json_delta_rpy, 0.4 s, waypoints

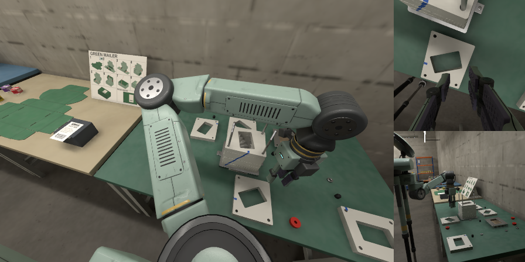R 498 -158 160, 0 1 -100, 34 -94 -1, 31. Base. Camera 234 23 570, 67 20 -71, 28 -96 0

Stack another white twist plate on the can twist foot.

{"arm": {"position": {"x": -13.9, "y": -18.9, "z": -127.9}, "rotation": {"roll": -0.6, "pitch": -0.1, "yaw": -18.9}}, "base": {"forward": 0.0, "left": -0.1, "turn_left": 0.0}}
